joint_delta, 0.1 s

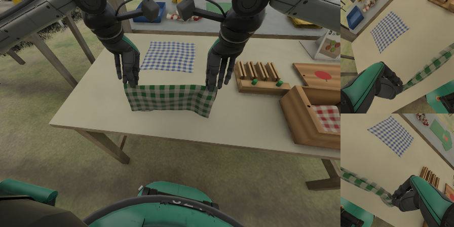R joints 97 34 -79 110 79 -95 70, 436 -38 174, -38 -3 -93, 92 7 -38, 0, tips 15 37 125, 21 51 126, 4 52 126, -12 47 122, -28 49 109. L joints 83 62 -63 123 80 -100 61, 411 195 173, -40 -2 -92, -92 -7 40, 0, tips 15 -36 125, 21 -49 125, 4 -49 125, -13 -47 122, -28 -49 109. Torso joints 234. Base. Head 11 49. Camera 134 15 452, 54 13 -83, 20 -98 -3

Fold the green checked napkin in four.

R496513502507509496494500t502522492i499487495m500494497r500500500l500500500 L499489499499507494510500t502480493i499512495m500502499r500500500l500499500 B500500500
